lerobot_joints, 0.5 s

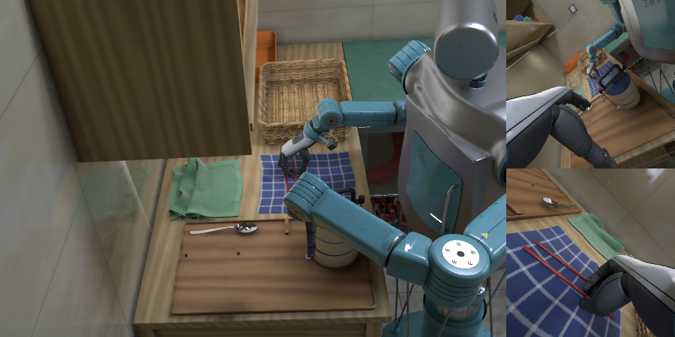R joints -28 20 32 123 29 -62 7, 295 -455 15, 0 0 -100, 95 -33 0, 15, tips 15 32 124, 21 61 126, 4 62 125. L joints 96 30 -84 91 114 -68 -42, 460 37 273, 0 0 -100, 17 98 0, 96, tips 15 12 123, 21 -104 125, 4 -106 125. Torso joints 336. Base. Camera 805 916 1221, -21 -75 -63, -94 32 -7
{"right_j1.pos": -27.8, "right_j2.pos": 20.0, "right_j3.pos": 31.5, "right_j4.pos": 123.5, "right_j5.pos": 28.6, "right_j6.pos": -62.5, "right_j7.pos": 6.7, "right_grip.pos": 15, "right_thumb_x.pos": 15.2, "right_thumb_y.pos": 31.9, "right_thumb_z.pos": 123.9, "right_index_x.pos": 21.3, "right_index_y.pos": 61.1, "right_index_z.pos": 125.6, "right_middle_x.pos": 4.1, "right_middle_y.pos": 61.7, "right_middle_z.pos": 125.0, "left_j1.pos": 95.9, "left_j2.pos": 29.6, "left_j3.pos": -83.6, "left_j4.pos": 90.6, "left_j5.pos": 114.0, "left_j6.pos": -68.0, "left_j7.pos": -42.3, "left_grip.pos": 100, "left_thumb_x.pos": 14.7, "left_thumb_y.pos": 12.2, "left_thumb_z.pos": 122.8, "left_index_x.pos": 21.4, "left_index_y.pos": -104.0, "left_index_z.pos": 124.8, "left_middle_x.pos": 4.3, "left_middle_y.pos": -106.2, "left_middle_z.pos": 125.1, "t1.pos": 335.6, "forward.pos": 0.0, "left.pos": 0.0, "turn_left.pos": 0.0}

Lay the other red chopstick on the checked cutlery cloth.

{"right_j1.pos": -27.9, "right_j2.pos": 20.3, "right_j3.pos": 31.9, "right_j4.pos": 124.3, "right_j5.pos": 28.9, "right_j6.pos": -63.3, "right_j7.pos": 7.1, "right_grip.pos": 16, "right_thumb_x.pos": 15.2, "right_thumb_y.pos": 31.4, "right_thumb_z.pos": 123.9, "right_index_x.pos": 21.4, "right_index_y.pos": 61.9, "right_index_z.pos": 125.0, "right_middle_x.pos": 3.9, "right_middle_y.pos": 61.5, "right_middle_z.pos": 124.9, "left_j1.pos": 95.9, "left_j2.pos": 29.6, "left_j3.pos": -83.6, "left_j4.pos": 90.6, "left_j5.pos": 114.0, "left_j6.pos": -68.0, "left_j7.pos": -42.3, "left_grip.pos": 100, "left_thumb_x.pos": 14.8, "left_thumb_y.pos": 11.8, "left_thumb_z.pos": 123.2, "left_index_x.pos": 21.4, "left_index_y.pos": -105.1, "left_index_z.pos": 124.3, "left_middle_x.pos": 4.1, "left_middle_y.pos": -105.7, "left_middle_z.pos": 125.3, "t1.pos": 335.5, "forward.pos": 0.0, "left.pos": 0.0, "turn_left.pos": 0.0}
